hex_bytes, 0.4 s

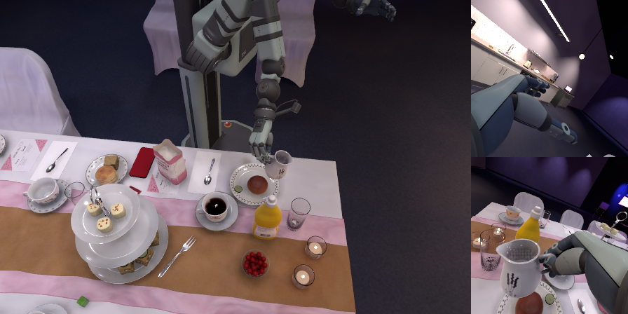R 105 689 516, 27 86 -43, -58 -21 -79, 0, tips 13 47 100, 19 41 105, 6 42 104, -9 33 99. L 447 451 921, -24 -6 -97, -96 18 22, 81, tips 13 10 103, 18 -89 104, 3 -89 105, -11 -90 102. Camera 867, 1 80 61, 100 -1 0

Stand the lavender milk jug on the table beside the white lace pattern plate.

A3F5969178AC95479FFFF7F38008008008008008008008008008008008018017FB800800800000800800800800800800800800800800800800
